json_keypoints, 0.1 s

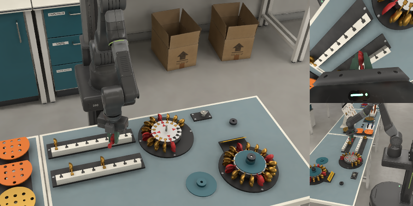R 529 -53 97, 0 0 -100, 54 84 0, 14. Base. Camera 1700 -256 1313, -72 23 -65, 27 96 3
{"arm": {"points": [529.9, -53.1, 216.7, 520.4, -67.3, 96.8, 538.5, -39.2, 96.7]}, "base": [0.0, 0.0, 0.000]}

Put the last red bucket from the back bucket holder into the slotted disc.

{"arm": {"points": [519.1, 9.7, 217.0, 511.4, 3.6, 97.0, 525.6, 17.7, 97.0]}}
